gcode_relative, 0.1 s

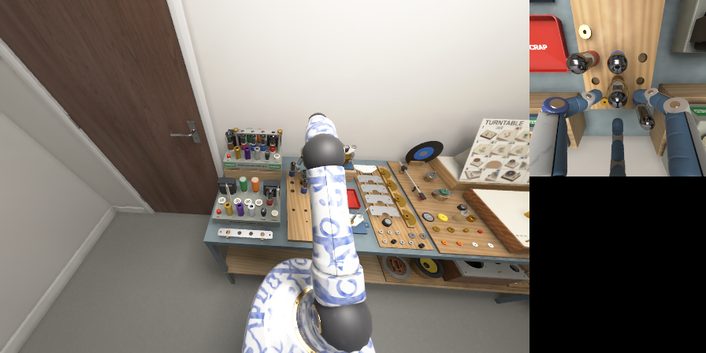R 642 -17 993, 0 -1 -100, 51 86 -1, 52, tips 0 -34 146, 29 17 146, -29 17 147. Base. Head 3 48. Camera 18 155 1613, 67 4 -74, 5 -100 0

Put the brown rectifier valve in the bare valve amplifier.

G91 G1 X0.1 Y0.0 Z-10.3 A0.0 B0.0 C0.0 S51.6
